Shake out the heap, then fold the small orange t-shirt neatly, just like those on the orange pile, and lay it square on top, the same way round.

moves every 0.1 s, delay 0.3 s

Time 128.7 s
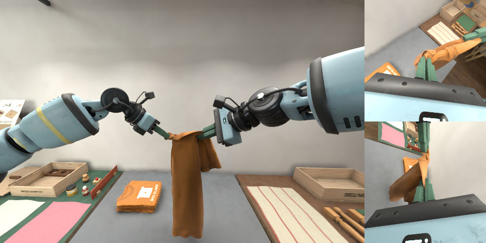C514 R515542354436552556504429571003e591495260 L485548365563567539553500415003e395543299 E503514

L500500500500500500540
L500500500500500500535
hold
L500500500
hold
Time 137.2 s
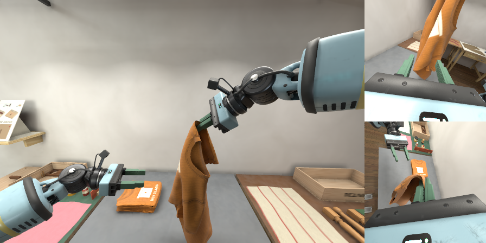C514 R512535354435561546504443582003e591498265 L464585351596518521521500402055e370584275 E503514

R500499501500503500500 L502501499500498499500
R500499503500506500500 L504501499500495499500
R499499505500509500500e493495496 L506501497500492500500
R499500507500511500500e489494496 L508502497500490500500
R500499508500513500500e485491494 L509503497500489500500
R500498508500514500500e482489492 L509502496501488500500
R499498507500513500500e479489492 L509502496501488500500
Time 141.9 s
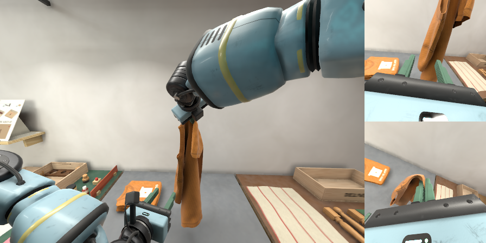C514 R511533371518561577577443527003e548494267 L485589340531514594595500469052e401547303 E503514

hold
hold
hold
hold
hold
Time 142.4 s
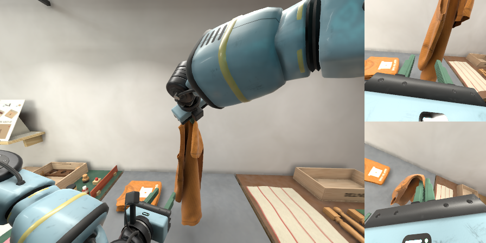C514 R511533371518561577577443527003e548494267 L485589340531514594595500469052e401547303 E503514

hold
hold
hold
hold
hold
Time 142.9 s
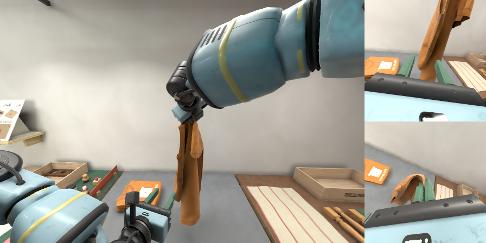C514 R511533371518561577577443527003e548494267 L485589340531514594595500469052e401547303 E503514

hold
hold
hold
hold
hold
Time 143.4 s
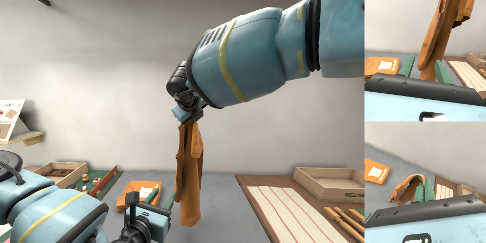C514 R511533371518561577577443527003e548494267 L485589340531514594595500469052e401547303 E503514

hold
hold
hold
hold
hold
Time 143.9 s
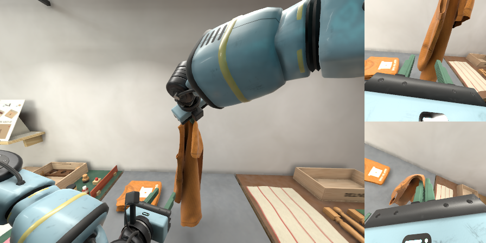C514 R511533371518561577577443527003e548494267 L485589340531514594595500469052e401547303 E503514

hold
hold
hold
hold
hold
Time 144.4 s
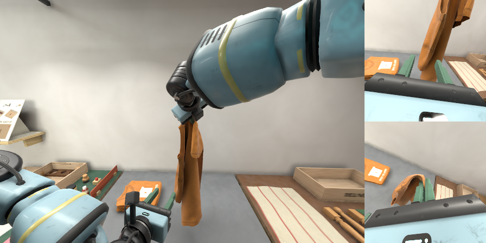C514 R511533371518561577577443527003e548494267 L485589340531514594595500469052e401547303 E503514

hold
hold
hold
hold
hold
hold
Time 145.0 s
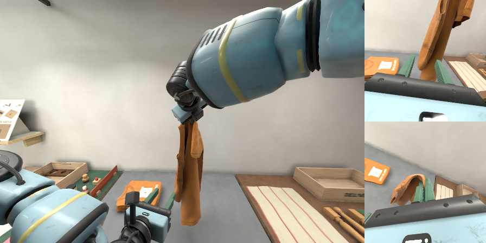C514 R511533371518561577577443527003e548494267 L485589340531514594595500469052e401547303 E503514

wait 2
L501500501
L506501504502498499500
L512501509504495499500
L517501516506493499500
L519500521507491498497
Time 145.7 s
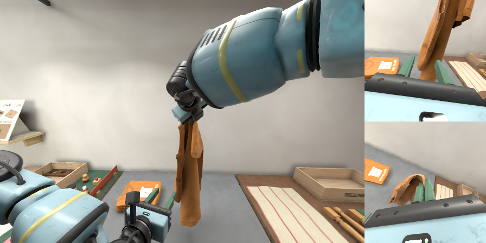C514 R511533371518561577577443527003e548494267 L486589340531513594595500469052e401547303 E503514

L515500524507492498500
L510499526506493498500
L506499528
L505500529e506499501
L503500524500500500500
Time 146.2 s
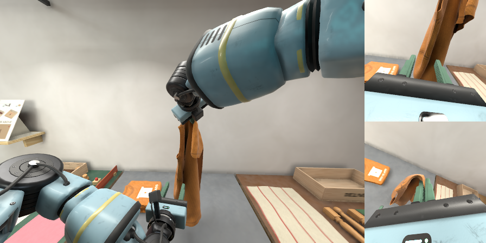C514 R511533371518561577577443527003e548494267 L494590351518502598598500482049e416553309 E503514

L502500518
L501500509
hold
hold
hold
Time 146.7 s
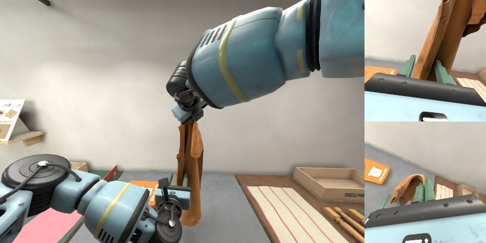C514 R511533371518561577577443527003e548494267 L496589363515500599599500485049e420554310 E503514

hold
hold
hold
hold
hold
hold
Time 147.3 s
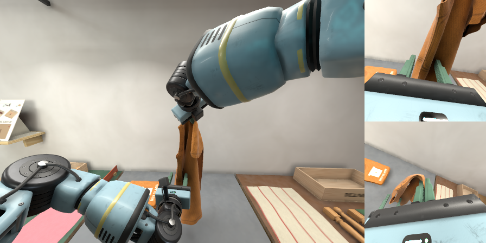C514 R511533371518561577577443527003e548494267 L496590363515500599599500485049e420554310 E503514

hold
hold
hold
hold
L500500503
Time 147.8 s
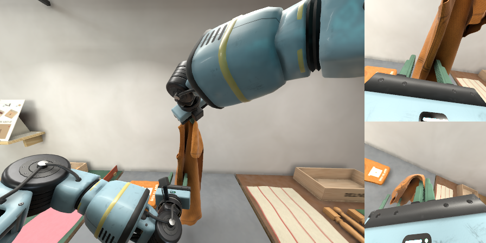C514 R511533371518561577577443527003e548494267 L496589363515500599599500485049e420554310 E503514

L500499505500501500460
L500499503500501500460
L499500500500500500460
L500500499500500500468
L500500500
hold
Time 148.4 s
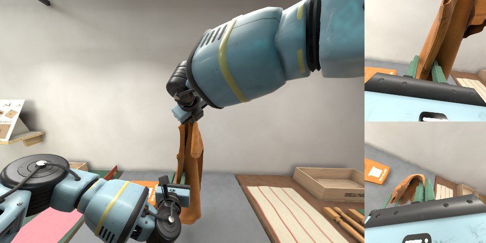C514 R511533371518561577577443527003e548494267 L496589365516500599599500484025e419554310 E503514

hold
hold
hold
hold
hold
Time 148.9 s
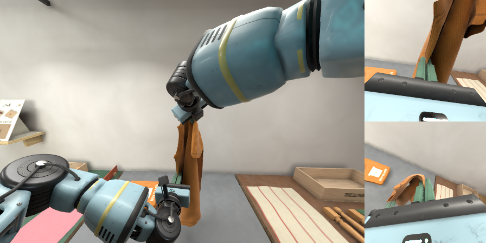C514 R511533371518561577577443527003e548494267 L496589365516500599599500484003e419554310 E503514

hold
hold
hold
hold
hold
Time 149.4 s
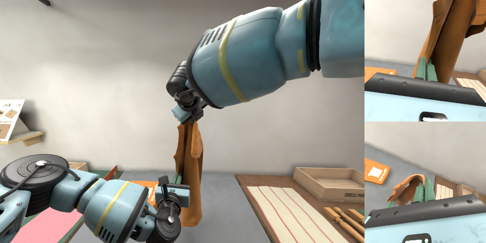C514 R511533371518561577577443527003e548494267 L496589365516500599599500484003e419554310 E503514

hold
hold
hold
hold
hold
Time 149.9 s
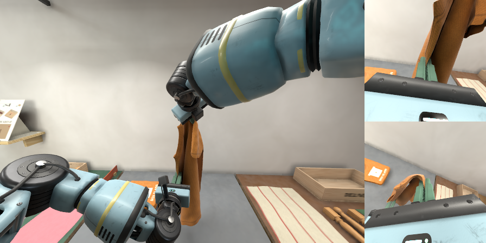C514 R511533371518561577577443527003e548494267 L496589365516500599599500484003e419554310 E503514

hold
hold
R505501499500497500500 L500497499498503502500
R510503497500493500500e524496500 L499494499497506503500
R515503495500489500500e540496501 L499490498495510504500
R518506494500487500500e547498501 L500488497494514505500
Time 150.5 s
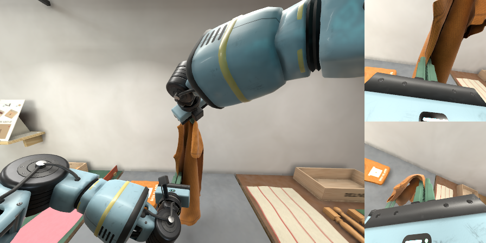C514 R512533371518561577577443527003e548494267 L496589364516500599599500484003e419554310 E503514

R519505493500485501500e550501500 L499485496493515505500
R518507492499485501500e550506501 L499487495493515506500
R518508492500485500500e551512503 L499487495493515506500
R517505492500485500500e550516503 L500485496493515505500
R517506492500485500500e548520504 L500486495492515506500
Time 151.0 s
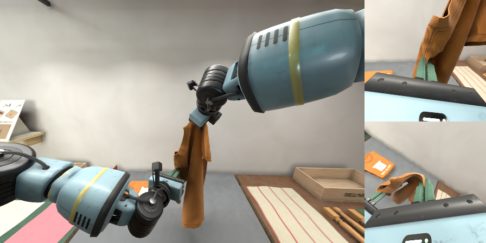C514 R521536368500561579569443544003e568493267 L495583363537512592592506462003e408544305 E503514

R516506492500485500500e547524503 L501487494493515506500
R516506492500485500500e544527503 L501485494493515506500
R516506492499486500500e538528503 L501487494494514507500
R516506491498488500500e533527502 L502486493497513509500
R517506491497490499500 L502486494499512512500
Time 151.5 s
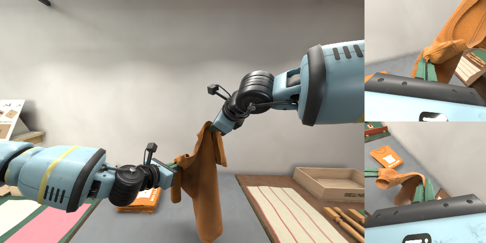C514 R530539364478561576554442561003e595502268 L495576360558529576577509437003e397532296 E503514

R517506491496491498500 L501485494501511513500
R516508491495492498500 L501488494501510513500
R515507491496492498500 L501487495501510513500
R514506491496493498500 L501486495501510513500
R511505493497494498500 L502488495502509509500
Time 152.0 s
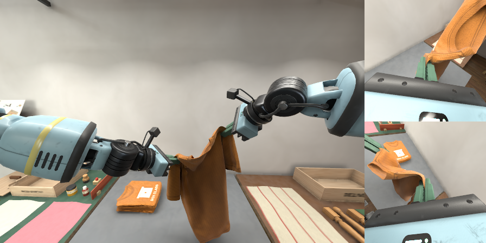C514 R539543359465565567539445574003e612515269 L496569357566544561558521421003e400514286 E503514

R507503496498496499500 L502493496501506505500e508492493
R504503497498497499500 L499497498500503505500e502497497
R503502497 L498497499500502505500
R504500497499498500500 L499495499501503505500
R505504497498497499500 L501498498500504505500
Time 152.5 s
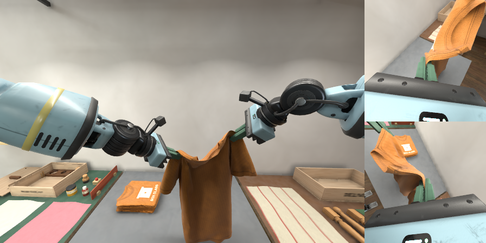C514 R545546355460570559529448580003e618520267 L496563354566554552541531414003e411499277 E503514

R508504495498495499500 L502494497500506507500
R512504492497493499500 L502488495501509510500
R514506490496492498500 L503486493502511512500
R514507489496492498500 L503487492502511513500e507496497
R513507490496492498500 L503488493501511514500e505499500
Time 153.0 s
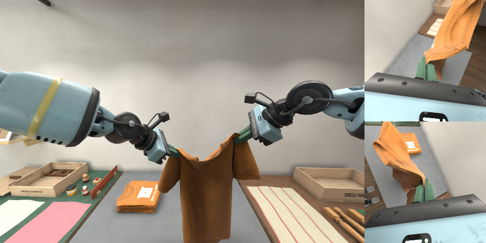C514 R548547353457572555523450584003e620523266 L496561353563562547531536412003e413498275 E503514

R513506491496492498500 L503487493501511513500e504501503
R510505492497493498500 L502489495501509511500e503501503
R508504493497495498500 L502492496501506508500e503501503
R505503496498497499500 L501496497500504505500
hold
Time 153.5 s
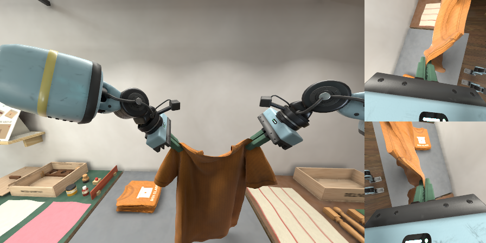C514 R555551347452577543508456589003e625528264 L498553349555575537502542409003e416496274 E503514

L500499500
R499499500
L500500500
hold
hold
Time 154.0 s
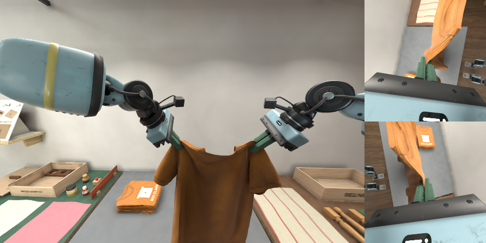C514 R557552346452578539505458591003e626529263 L498552349552578534495542410003e417496275 E503514

hold
hold
hold
hold
hold
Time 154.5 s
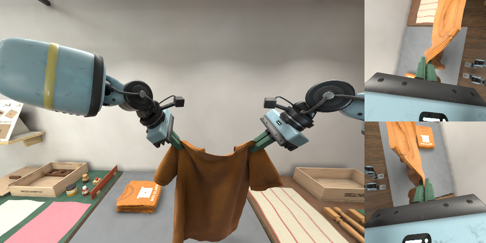C514 R557552346452578539505458591003e626529263 L498552349552578534496542410003e417496275 E503514

hold
hold
hold
hold
hold
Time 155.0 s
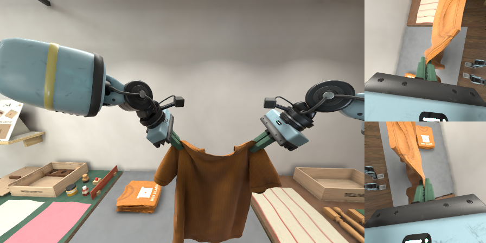C514 R557551346452578539505458591003e626529263 L498552349552578534496542410003e417496275 E503514

hold
hold
hold
hold
hold
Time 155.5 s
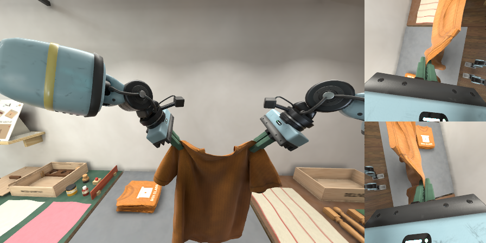C514 R557552346452578539505458591003e626529263 L498552349552578534496542410003e417496275 E503514

hold
hold
hold
hold
hold
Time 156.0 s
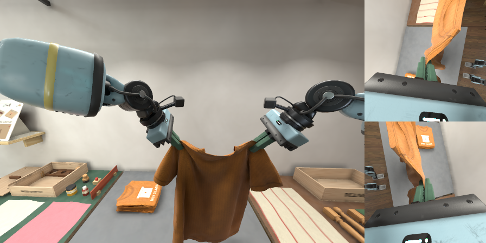C514 R557552346452578539505458591003e626529263 L498552349552578534496542410003e417496275 E503514

hold
hold
hold
hold
hold
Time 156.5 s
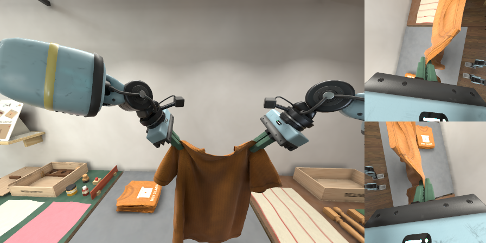C514 R557552346452578539505458591003e626529263 L498552349552578534496542410003e417496275 E503514

hold
hold
hold
hold
hold
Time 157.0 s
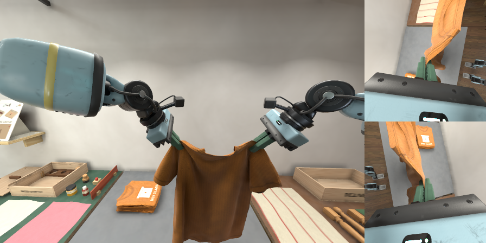C514 R557552346452578539505458591003e626529263 L498552349552578534496542410003e417496275 E503514

hold
hold
hold
hold
hold
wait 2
